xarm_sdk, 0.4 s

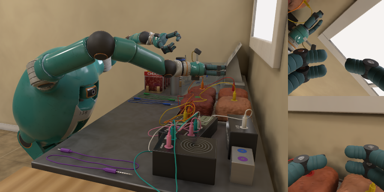R 772 52 195, 90 44 -4, 44 -90 4, 22, tips 0 -20 129, 12 19 131, -12 19 131. L 542 197 295, 88 -47 -9, 40 61 69, 22, tips 0 20 130, 12 -19 131, -12 -20 131. Base. Camera 803 -980 346, -34 91 -26, 94 34 -1
right.set_servo_cartesian([771.5, 51.7, 195.3, 131.5, -86.9, 74.6])
right.set_gripper_position(151)
right.move_thumb(0.0, -20.2, 129.5)
right.move_index(11.5, 19.0, 130.6)
right.move_middle(-11.5, 19.5, 131.0)
left.set_servo_cartesian([541.5, 196.8, 294.9, 97.6, 46.3, 67.1])
left.set_gripper_position(151)
left.move_thumb(0.0, 20.1, 129.6)
left.move_index(11.5, -19.2, 130.5)
left.move_middle(-11.5, -19.5, 130.9)
base.move(0.0, 0.0, 0.0)

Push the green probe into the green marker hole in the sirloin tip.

right.set_servo_cartesian([771.5, 51.7, 195.4, 132.5, -86.8, 73.6])
right.set_gripper_position(150)
right.move_thumb(0.0, -21.0, 129.8)
right.move_index(11.5, 18.8, 130.5)
right.move_middle(-11.5, 19.9, 130.5)
left.set_servo_cartesian([536.4, 194.0, 267.9, 131.2, 56.7, 107.8])
left.set_gripper_position(148)
left.move_thumb(0.0, 20.6, 129.4)
left.move_index(11.5, -19.9, 130.7)
left.move_middle(-11.5, -19.2, 130.3)
base.move(0.0, -0.2, 0.0)
